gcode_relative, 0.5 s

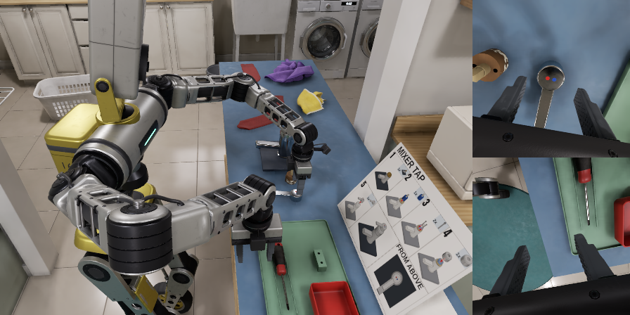R 406 -157 181, 1 0 -100, 97 25 1, 58. L 502 245 68, 0 0 -100, 23 -97 0, 62. Base. Camera 456 -671 882, -14 77 -62, 98 18 0

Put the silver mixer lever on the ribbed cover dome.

T2 G91 G1 X0.9 Y0.3 Z-42.3 A-0.3 B-0.3 C0.6 S61.8
